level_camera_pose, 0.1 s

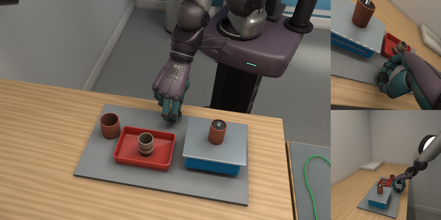R 37 573 543, 0 100 1, -42 0 -91, 24, tips 15 28 124, 24 67 125, 7 67 125, -10 40 60, -21 40 54. Camera 609, 1 72 69, 100 -2 0
R509643386500600501458500409024t500500500i500500500m500500500r500500500l500500500

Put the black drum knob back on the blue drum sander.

R511636384500600501465500406009t502512497i499492498m500495498r500501498l500500499
